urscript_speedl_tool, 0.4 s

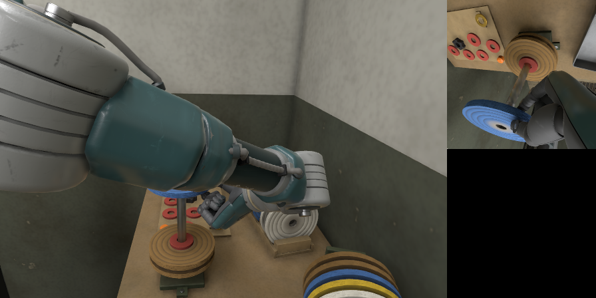R -30 269 494, -75 -7 66, -5 100 4, 0, tips 14 36 124, 16 57 125, 7 45 63, -10 42 56, -22 42 51. Base. Camera 527, 1 36 93, 100 -4 0

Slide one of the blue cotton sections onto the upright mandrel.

speedl(in_tool([0.002, 0.029, -0.005, 0.00, 0.00, 0.00]), a=5)
rq_move(255)
set_thumb([0.004, 0.000, 0.001])
set_index([0.000, 0.000, 0.000])
set_middle([0.000, 0.000, 0.000])
set_ring([-0.002, 0.002, 0.000])
set_little([0.000, 0.000, 0.000])
set_base([0.000, 0.000, 0.000])
